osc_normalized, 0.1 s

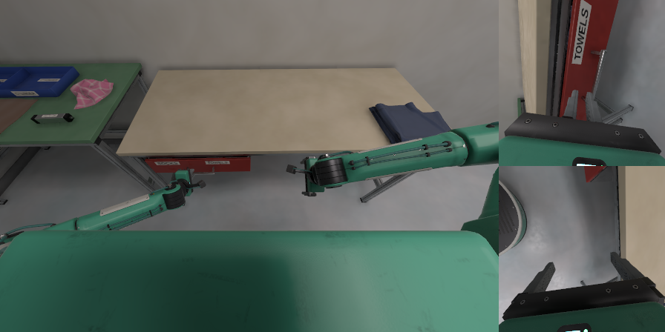R 440 -218 850, 41 1 -91, 91 1 41, 110. L 524 277 737, 81 0 -58, -58 -2 -81, 16. Base. Head 0 57. Camera 124 0 1430, 54 0 -84, 0 -100 0

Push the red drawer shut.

[0.000, 0.000, 0.000, 0.000, 0.000, 0.000, -1.00, 0.073, -0.002, -0.035, 0.000, -0.012, 0.000, 0.86, 0.000, 0.000, 0.000, 0.000, 0.000]
